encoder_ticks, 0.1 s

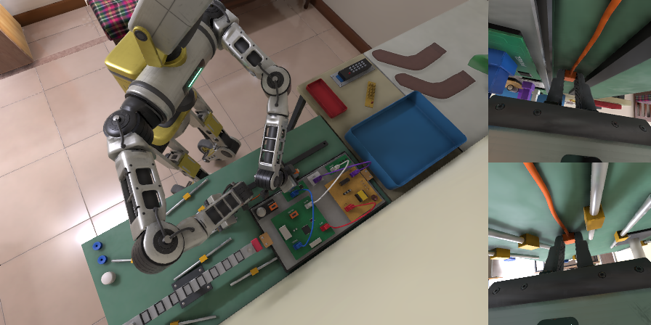R joints 98 46 -134 116 -92 96 13, 278 -332 797, -38 -57 -73, 82 -57 1, 18. L joints 84 -19 -119 57 -111 95 -43, 491 -21 797, 39 56 -73, -83 56 0, 18. Torso joints 353. Base. Camera 415 -370 1631, -12 34 -93, 91 42 3
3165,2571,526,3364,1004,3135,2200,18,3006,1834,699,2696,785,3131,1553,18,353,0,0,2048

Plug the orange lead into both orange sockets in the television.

3196,2589,536,3386,1023,3156,2198,0,3036,1848,720,2729,799,3147,1561,0,353,0,0,2048
